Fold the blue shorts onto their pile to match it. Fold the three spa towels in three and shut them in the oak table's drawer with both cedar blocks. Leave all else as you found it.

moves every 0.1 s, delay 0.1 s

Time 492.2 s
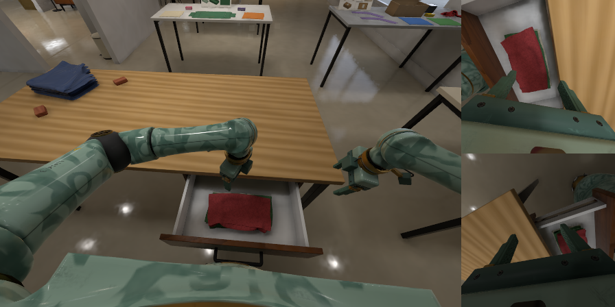C553 R597626317489598517466513407087e639562245 L510628318498600503549499587088e441573303

R525498517500517503504 L514498507500490499500
R525498518500517503500 L514498507500490500500
R525498518500517502500 L514497507499490500504
R525498518500517502500 L515497507499489499500
R525498517500517502500 L515498507500489499500
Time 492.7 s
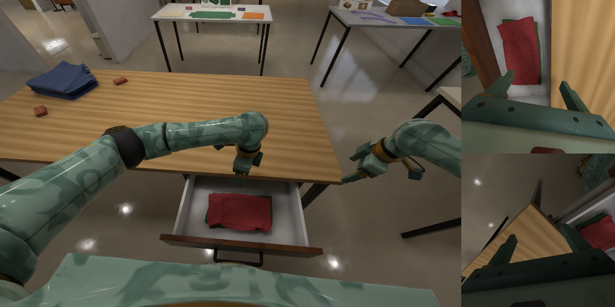C553 R609625326490597520441510420091e638562247 L517627322498600501533499594092e447572304

R525498518500517502500 L515498507500490500500
R525497518501517502504 L514498507500490500503
R525497518501517502500 L514498507500490499500
R525498517500517502500 L514498507500490499500
R526498517500517502500 L515497507500490500500
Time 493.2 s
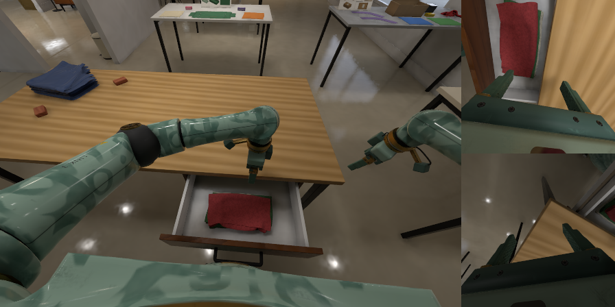C553 R624624337492597523416506446095e636563253 L526626327499600500512500599095e458570304

R525498518500517502504 L515497507500489500503
R525498518501517502500 L515498506500489499500
R525497518501517502500 L514498507500490499500
R526497517500517502500 L514498507500490500500
R524497516500516502500 L514498506500490500500
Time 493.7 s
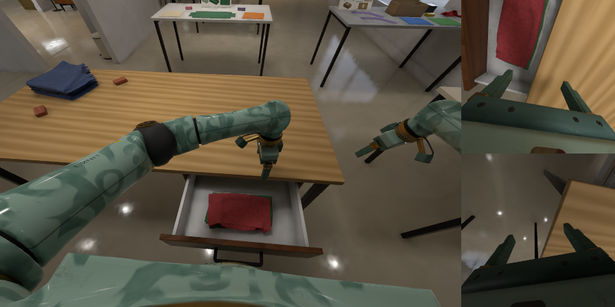C553 R638623347494597525403501475099e631564261 L534625331499600500492500600098e468567303

R514499510500510501500 L509498504
R505499503 L502499501501498500503
R500499500501501499500
hold
hold
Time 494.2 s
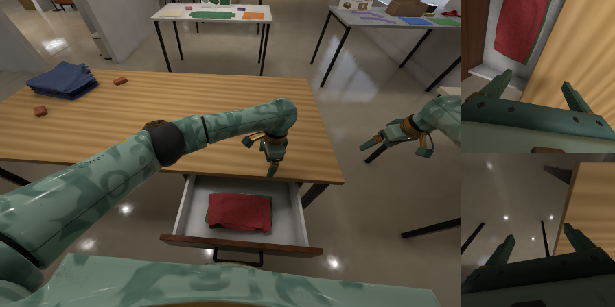C553 R642623350496597526401500484099e629564265 L536625332499600500487500599101e470566302

hold
B500502500
B501509500
L499499500 B501519500
B502529499
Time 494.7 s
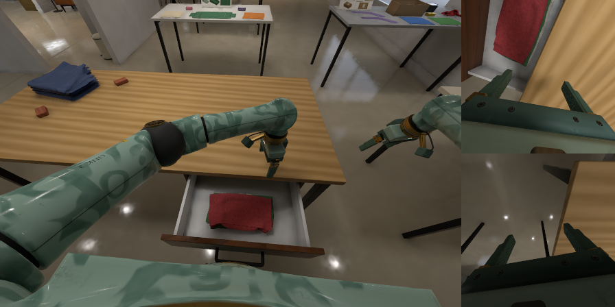C553 R641624350496596526401500484099e628564264 L535625332499600500487500599101e469566302

L497499500500500499500 B503538499
B504547499
B504553499
B504559499
B505564499
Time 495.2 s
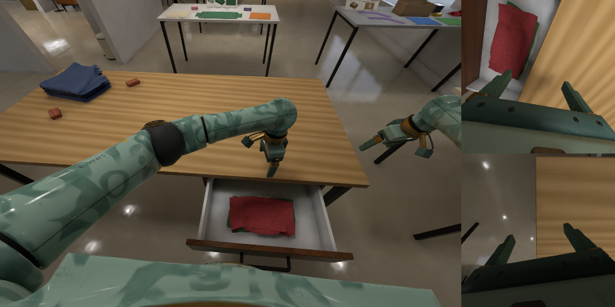C553 R641623349496596526401500484099e632564264 L536625332499600500487500599101e473566302

B505567499
B505570499
B505569499
R500499499 B505567499
B505564499
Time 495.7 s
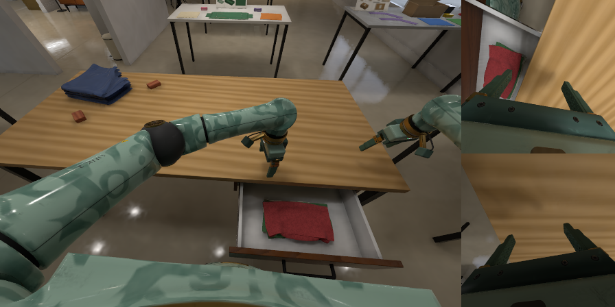C553 R642623349496596526401500484099e629564264 L536625332499600500487500599101e470566302

B504559500
B504552500
B503545499
B502537499
B502527500
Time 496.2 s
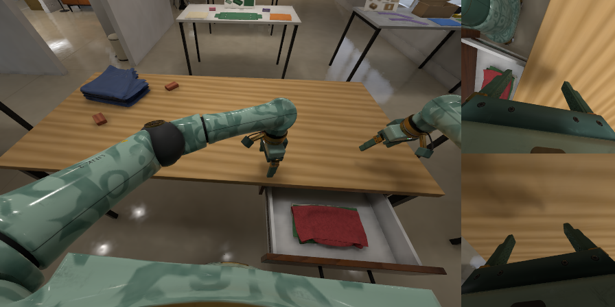C553 R642623349496597526401500484099e632564264 L536625332500600500487500599101e472566302

B502517500
B501508500
hold
B502502502
B504503503
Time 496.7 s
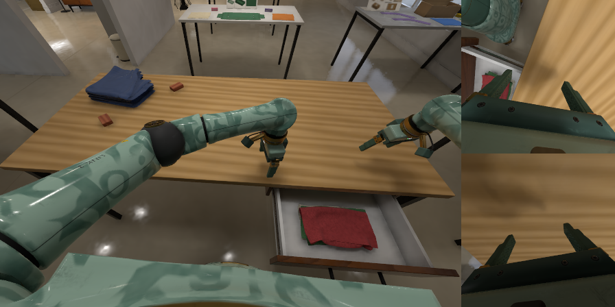C553 R642623349496597526401500484099e629564264 L536625332499600500487500599101e470566302

B506505504
B507507506
B509508507
B510510509
B512512510
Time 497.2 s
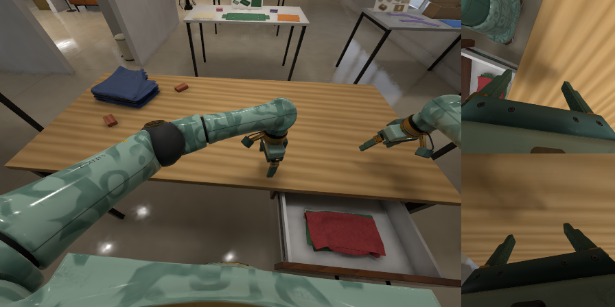C553 R642623349496596526401500484099e629564264 L536625332499600500487500599101e470566303

B514513511
B515514512
B516516513
B518518514
B519519515
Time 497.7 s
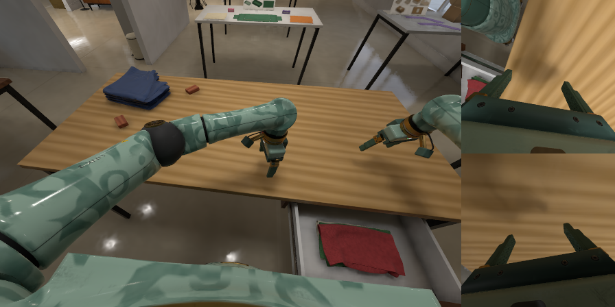C553 R642623349496596526401500484099e629564265 L536625332499600500487500599101e470566303

B520520517
B521521518
B522522518
B523523518
B524524519
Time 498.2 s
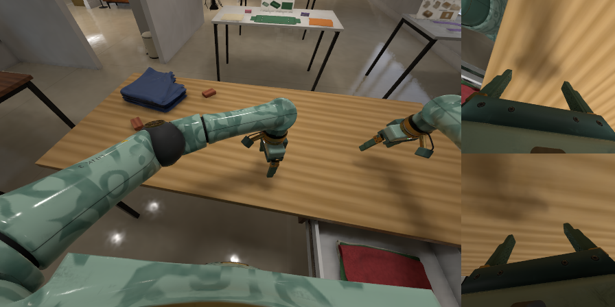C553 R642623349496596526401500484099e629564264 L536625332499600500487500599101e470566302

B525525520
B526526521
B526526522
B526526522
B527527522
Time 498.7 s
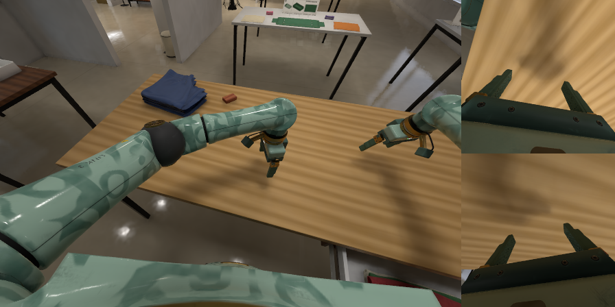C553 R642623349496597526401500484099e631564262 L536625332499600500487500599101e472566301

B528528523
B528528523
B527528523
B527528523
B528528523
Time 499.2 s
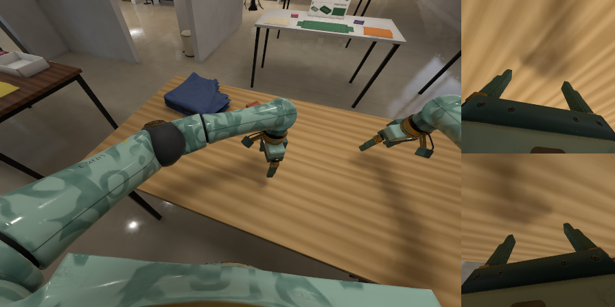C553 R642623349496597526401500484099e629564265 L536625332499600500487500599101e470566302

B528528522
B528528522
B528527523
B527527522
B526526521
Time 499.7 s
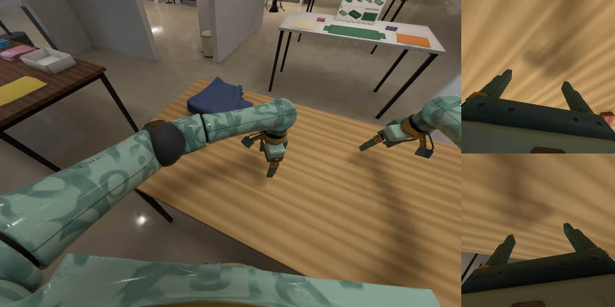C553 R642623349496597526401500484099e629564264 L536625332499600500487500599101e470566302

B525526521
B525525521
B524524520
B523523519
B523522518
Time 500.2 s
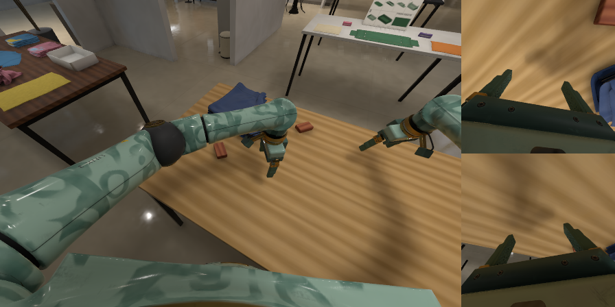C553 R642623349496597526401500484099e629564264 L536625332499600500487500599101e470566302

B521521517
B520521517
B519519516
B518517514
B516516513
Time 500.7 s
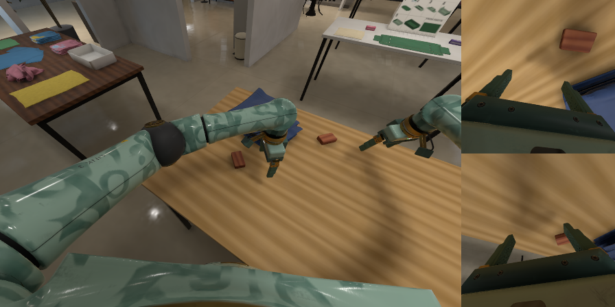C553 R642623349496597526401500484099e630564264 L536625332499600500487500599101e471566302

B515515512
B514514511
B513512510
B511510509
B509509508
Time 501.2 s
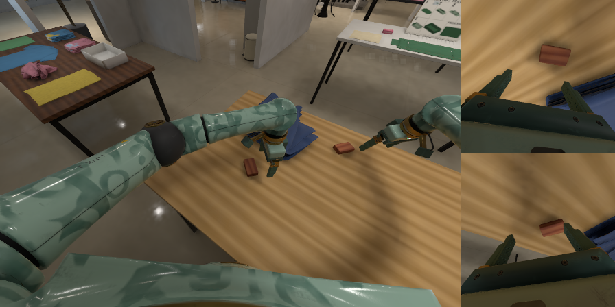C553 R642623349496597526401500484099e629564264 L536625332499600500487500599101e470566302

B507508506
B506506504
B504504503
B502502502
hold
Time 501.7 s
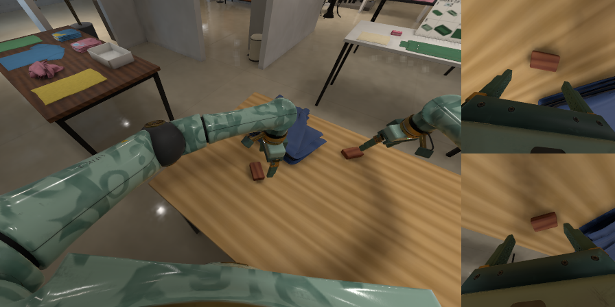C553 R642623349496597526401500484099e629564264 L536625332499600500487500599101e470566302

hold
hold
R499501500 L499501500
R497507503499499500500 L497506501
R494513507499497500500 L494511502500499500500
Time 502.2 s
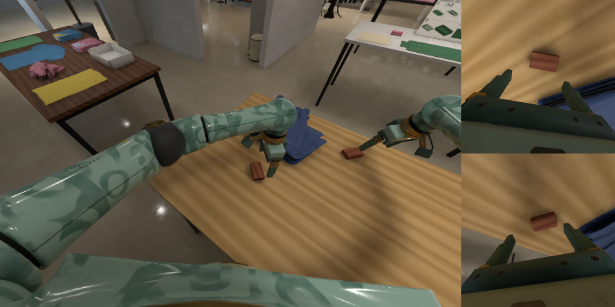C553 R642624350496597526401500484099e629564264 L536625332499600500487500599101e470566302

R493516509499496499500 L493514503
R493516509498497499500 L493514503
R494515509498497500500 L494514501500499499500
R495514508499497500500 L495514501
R496514506 L496513501
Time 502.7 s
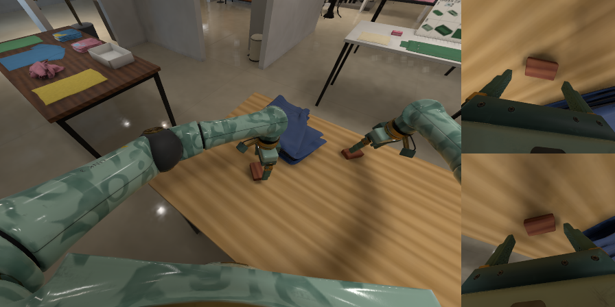C553 R638633355494597522403499477099e620567274 L532634333500600500485500599101e468571301

R497513504 L497513501
R499512504 L499512500
R499511503 L500511499
R499511503 L499512500
R500511502 L499512500
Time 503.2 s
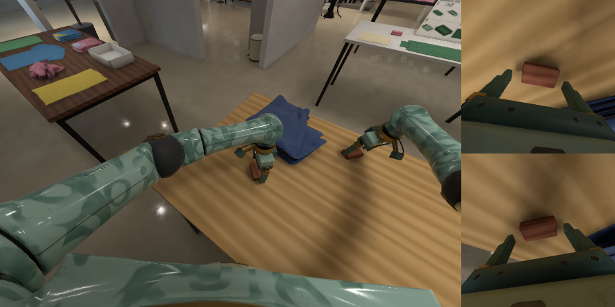C553 R637640357494597522403500477099e614568279 L531641334500600500485500599101e469574299

R500511503 L499511500
R499510502 L500510500
R499506501500500499500 L500507500
hold
L500499499
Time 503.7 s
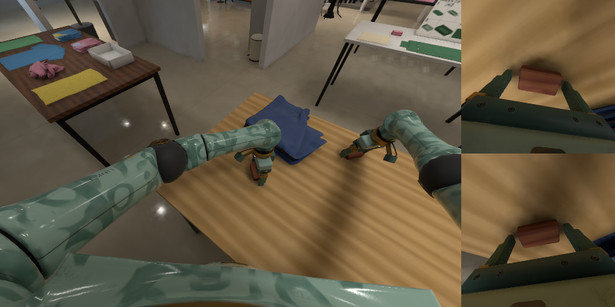C553 R637645358495597522403500477099e608568284 L531645334500600500485500599101e470575298

hold
hold
hold
hold
R500499499500500500481 L500499500500500500479
hold
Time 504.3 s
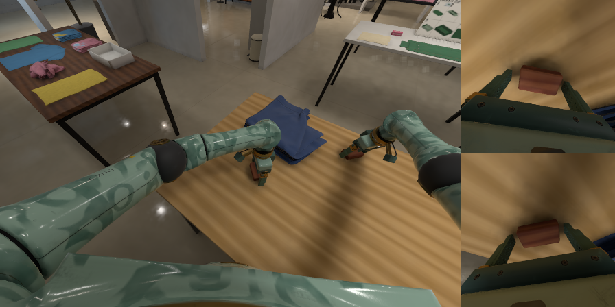C553 R637644358495597522403500477099e608568285 L531645334500600500485500599101e470575298

hold
L500500499
R499499500500500500460 L500500499500500500460
R499499500500500500460 L500500499500500500460
R500499500500500500490 L500500500500500500490
